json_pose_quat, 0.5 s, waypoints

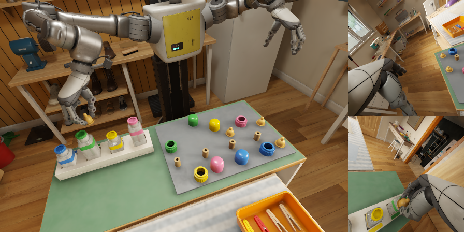R 491 -556 1046, -1 0 -100, 48 -88 0, 18, tips 16 33 133, 26 68 135, 6 68 135, -11 47 60. L 530 241 1096, 0 0 -100, -96 -29 0, 104, tips 9 10 133, 25 -112 135, 7 -113 135, -11 -113 131. Base. Camera 1024 -445 1413, -70 26 -66, 42 90 -9
{"right": {"position": [0.491, -0.556, 1.046], "rotation": [0.002, -0.969, -0.249, 0.003], "gripper": 0.018, "thumb": [0.016, 0.033, 0.133], "index": [0.026, 0.068, 0.135], "middle": [0.006, 0.068, 0.135], "ring": [-0.011, 0.047, 0.060]}, "left": {"position": [0.530, 0.241, 1.096], "rotation": [0.001, -0.803, 0.596, 0.000], "gripper": 0.104, "thumb": [0.009, 0.010, 0.133], "index": [0.025, -0.112, 0.135], "middle": [0.007, -0.113, 0.135], "ring": [-0.011, -0.113, 0.131]}, "base": [0.000, 0.000, 0.000]}

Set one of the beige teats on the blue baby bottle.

{"right": {"position": [0.486, -0.669, 1.017], "rotation": [-0.001, -0.969, -0.249, 0.000], "gripper": 0.003, "thumb": [0.015, 0.045, 0.131], "index": [0.024, 0.061, 0.133], "middle": [0.006, 0.062, 0.133]}}
